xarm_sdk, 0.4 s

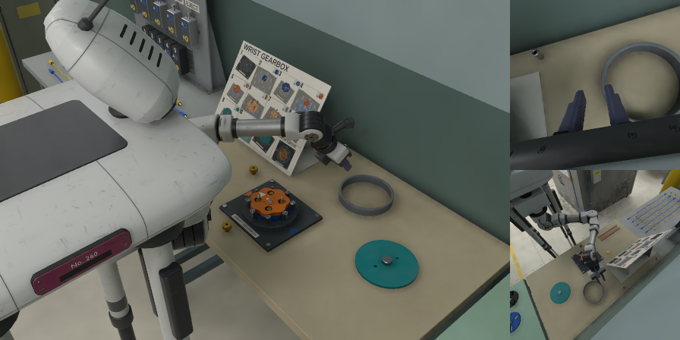R 828 56 81, 58 -6 -81, -8 -100 1, 29. Base. Camera -136 -699 998, 50 61 -62, 76 -65 -2
arm.set_servo_cartesian([827.8, 56.5, 80.7, 179.1, -35.7, -4.1])
arm.set_gripper_position(223)
base.move(0.0, 0.0, 0.0)

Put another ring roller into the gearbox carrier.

arm.set_servo_cartesian([910.0, 97.9, 73.8, 179.0, -36.0, 14.4])
base.move(-0.1, -0.1, 0.0)
